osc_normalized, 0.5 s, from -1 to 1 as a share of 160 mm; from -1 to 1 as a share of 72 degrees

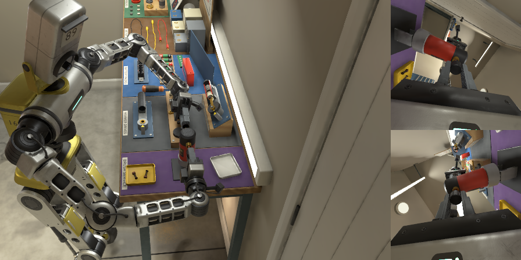R 497 1 165, -32 95 0, -8 -3 -100, 25. L 448 151 165, 31 -95 0, 19 6 98, 25. Base. Camera 646 -914 1144, -11 72 -68, 98 19 4

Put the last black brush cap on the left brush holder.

[-0.020, 0.050, -0.003, 0.000, 0.000, 0.000, 0.98, 0.019, -0.049, -0.002, 0.000, 0.000, 0.000, 1.00, 0.000, 0.000, 0.000]
